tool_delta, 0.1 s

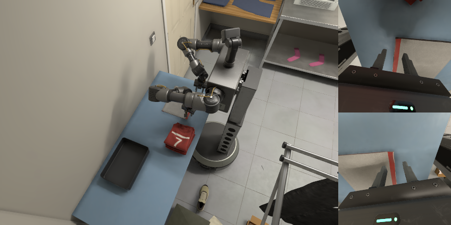R 174 1498 1118, -7 100 -7, 96 4 -29, 44. L 70 1497 893, 1 100 9, -85 -4 53, 44. Base. Camera 1573, -5 85 52, 100 6 0

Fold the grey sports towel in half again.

R500499498500500499500 L499500499501500501500 B500500500
